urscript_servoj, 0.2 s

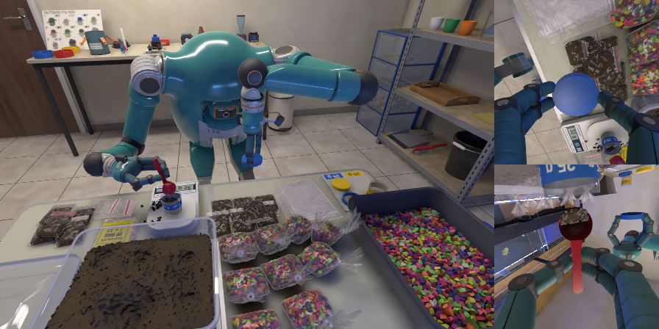R joints 15 22 30 127 112 -61 -152, 426 -226 168, 58 81 10, -81 58 7, 8, tips 0 -13 144, 12 13 147, -12 12 146. L joints 116 48 -62 120 -85 100 76, 406 33 172, 0 0 -100, 92 -38 0, 53, tips 0 35 146, 12 -35 146, -12 -35 147. Torso joints 268. Base. Camera 1019 -131 576, -80 19 -56, 24 97 -1
servoj([0.2551, 0.3794, 0.5165, 2.2149, 1.9594, -1.0609, -2.6444]) # right
rq_move(238) # right
set_thumb([0.000, -0.013, 0.144]) # right
set_index([0.012, 0.013, 0.147]) # right
set_middle([-0.012, 0.012, 0.146]) # right
servoj([2.0321, 0.8315, -1.0800, 2.0902, -1.4883, 1.7464, 1.3214]) # left
rq_move(147) # left
set_thumb([0.000, 0.035, 0.146]) # left
set_index([0.012, -0.035, 0.146]) # left
set_middle([-0.012, -0.035, 0.147]) # left
set_torso([0.268])
set_base([0.000, 0.000, 0.0000])

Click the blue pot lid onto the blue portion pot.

servoj([0.2583, 0.3507, 0.5220, 2.1959, 1.9888, -1.0781, -2.6881]) # right
rq_move(255) # right
set_thumb([0.000, 0.010, 0.132]) # right
set_index([0.012, -0.005, 0.138]) # right
set_middle([-0.012, -0.009, 0.135]) # right
rq_move(177) # left
set_thumb([0.000, 0.021, 0.143]) # left
set_index([0.012, -0.023, 0.144]) # left
set_middle([-0.012, -0.024, 0.145]) # left
